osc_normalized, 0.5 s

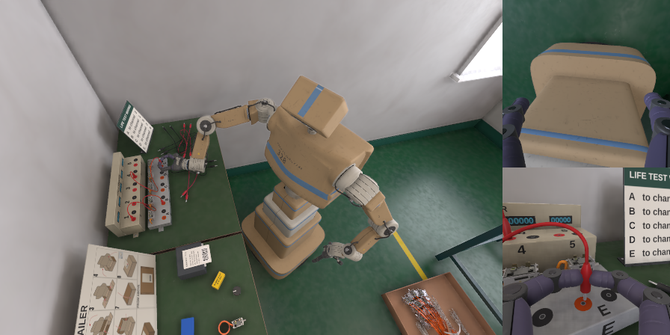R 542 -559 870, 69 -73 -5, -73 -69 0, 4, tips 0 -11 129, 0 10 129. L 26 314 502, -13 -23 -96, 99 7 -15, 126, tips 0 75 146, 0 -74 147. Base. Camera 650 382 1890, -39 -47 -80, -79 61 2

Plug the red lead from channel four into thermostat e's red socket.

[0.014, -0.002, -0.038, 0.000, 0.000, 0.000, 1.00, 0.000, 0.000, 0.000, 0.000, 0.000, 0.000, 0.000, 0.000, 0.000, 0.000, 0.000, 0.000, -1.00, 0.000, 0.000, 0.000, 0.000, 0.000, 0.000, 0.000, 0.000, 0.000]
